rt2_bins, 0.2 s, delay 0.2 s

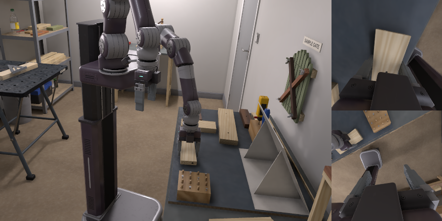R 292 -378 1191, 0 0 -100, 0 -100 0, 94. L 408 -142 875, 1 -1 -100, -95 -32 -1, 70. Base. Camera 654 -1229 1572, -29 87 -41, 94 34 6

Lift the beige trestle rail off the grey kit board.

0 128 128 128 128 128 128 0 131 142 157 111 106 131 94 128 128 128
